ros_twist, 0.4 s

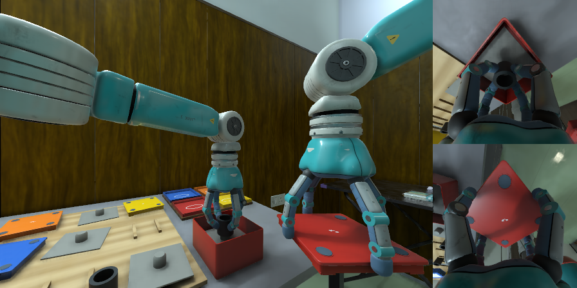R 399 -163 129, -1 0 -100, -100 -2 1, 115, tips 0 -64 124, 62 0 125, 0 64 124, -62 0 125. L 548 -20 71, 0 -1 -100, 48 -88 1, 31, tips 0 22 122, 23 0 123, 0 -23 123, -22 0 122. Base. Head 0 0. Camera 168 0 248, 100 0 0, 0 -100 0

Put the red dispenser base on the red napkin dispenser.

right_twist: {linear: {x: 0.000, y: 0.000, z: 0.000}, angular: {x: 0.00, y: 0.00, z: 0.00}}
right_gripper: {position: 0.101}
right_thumb: {thumb_x: 0.000, thumb_y: 0.000, thumb_z: 0.000}
right_index: {index_x: 0.000, index_y: 0.000, index_z: 0.000}
right_middle: {middle_x: 0.000, middle_y: 0.000, middle_z: 0.000}
right_ring: {ring_x: 0.000, ring_y: 0.000, ring_z: 0.000}
left_twist: {linear: {x: 0.001, y: 0.000, z: -0.031}, angular: {x: 0.00, y: 0.00, z: 0.00}}
left_gripper: {position: 0.017}
left_thumb: {thumb_x: 0.000, thumb_y: 0.000, thumb_z: 0.000}
left_index: {index_x: 0.000, index_y: 0.000, index_z: 0.000}
left_middle: {middle_x: 0.000, middle_y: 0.000, middle_z: 0.000}
left_ring: {ring_x: 0.000, ring_y: 0.000, ring_z: 0.000}
cmd_vel: {linear: {x: 0.000, y: 0.000}, angular: {z: 0.000}}
head: {pan: 0.00, tilt: 0.00}
